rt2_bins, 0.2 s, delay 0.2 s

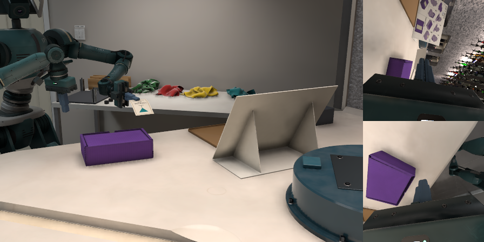R 462 -172 174, 0 15 -99, -100 -4 0, 0. L 572 121 161, 97 -21 -14, 12 -10 99, 0. Base. Camera 1591 -1266 542, -48 83 -27, 87 50 -1

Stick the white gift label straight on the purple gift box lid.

0 158 119 128 128 128 91 255 131 91 126 127 127 125 255 128 128 128
